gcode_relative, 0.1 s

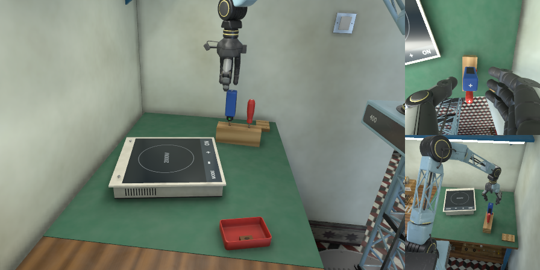R 596 -400 260, -1 -3 -100, -17 -98 4, 65, tips 0 -46 176, 30 43 178, 0 43 178, -30 43 178. Base. Camera 685 741 557, 0 -90 -43, -100 -2 4

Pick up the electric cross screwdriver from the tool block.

G91 G1 X-2.6 Y1.7 Z-11.5 A-0.5 B0.0 C0.2 S62.2
M100 (middle) 0.0 0.9 0.1
